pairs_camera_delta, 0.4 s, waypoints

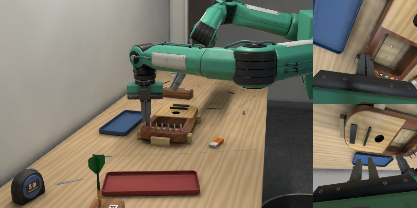R 65 -63 1357, -47 86 20, 12 28 -95, 16. L -32 49 1233, 3 96 29, 100 -1 -7, 1. Base. Camera 462, -2 -96 -29

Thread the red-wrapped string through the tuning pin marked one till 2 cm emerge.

R: position x=+0 y=+0 z=+0 | L: position x=+0 y=+1 z=-4 rotation rx=-0.8 ry=+0.1 rz=-0.1 grip=-1 | base forward=+0 left=+0 turn_left=+0.0
